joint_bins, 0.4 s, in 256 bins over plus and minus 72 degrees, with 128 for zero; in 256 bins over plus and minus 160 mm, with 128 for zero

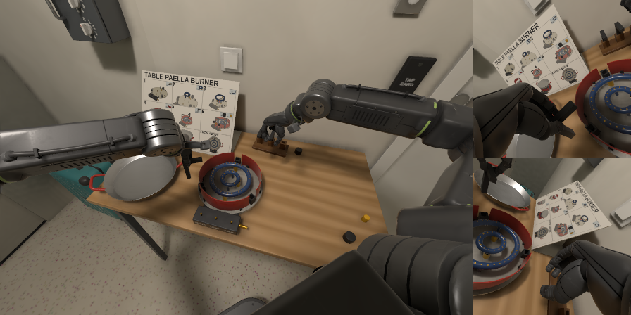R joints 120 83 -122 117 82 -51 17, 483 -333 172, 0 1 -100, 94 34 0, 20, tips 10 22 104, 18 55 105, 3 55 105, -8 34 56, -18 33 50. L joints 102 15 -101 104 62 -69 80, 507 -67 178, 0 -1 -100, -96 29 -1, 7, tips 14 -30 105, 18 -50 106, 5 -49 105, -8 -34 55, -18 -33 50. Torso joints 666. Base. Head -26 46. Camera 126 -37 557, 63 -30 -72, -44 -90 0

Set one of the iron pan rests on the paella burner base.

128 128 128 128 128 128 128 65 128 128 128 128 128 128 128 128 128 128 128 128 128 128 128 122 122 123 124 121 130 134 0 128 128 128 128 128 128 128 128 128 128 128 128 128 128 128 128 128 128 128 128 128
